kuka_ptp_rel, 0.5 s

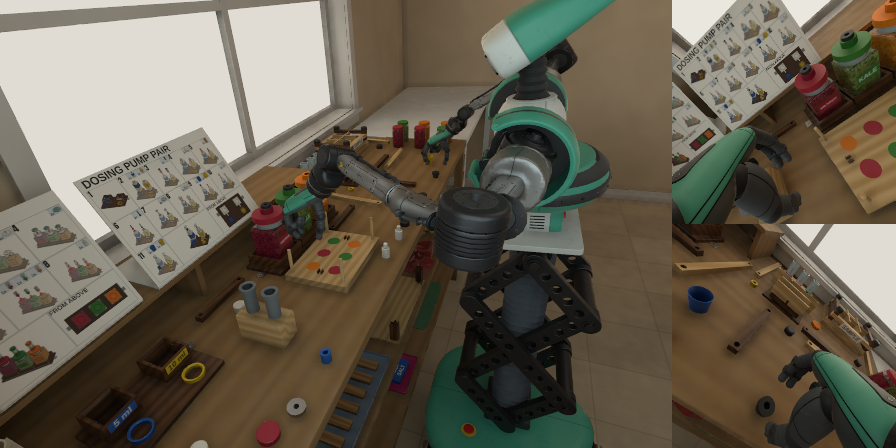R joints 46 117 -76 113 103 -18 -8, 334 -528 71, 0 -1 -100, 100 0 0, 53, tips 15 13 124, 23 81 126, 6 81 126, -10 40 66, -22 39 60. L joints 114 85 -105 122 71 -65 42, 464 315 206, -1 -1 -100, -100 1 1, 38, tips 15 -20 125, 24 -73 125, 7 -73 126, -10 -40 66, -21 -39 60. Torso joints 307. Base. Camera 36 1008 670, 40 -78 -48, -91 -40 -10

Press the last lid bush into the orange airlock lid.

R: PTP_REL {A1 -2.63, A2 -4.50, A3 -2.14, A4 -3.23, A5 -3.32, A6 4.42, A7 1.81}
R: GRIP(35.3)
R: SET_thumb({thumb_x 0.0, thumb_y 8.4, thumb_z 0.8})
R: SET_index({index_x 0.0, index_y -9.8, index_z 0.0})
R: SET_middle({middle_x 0.0, middle_y -11.1, middle_z 0.0})
L: GRIP(38.3)
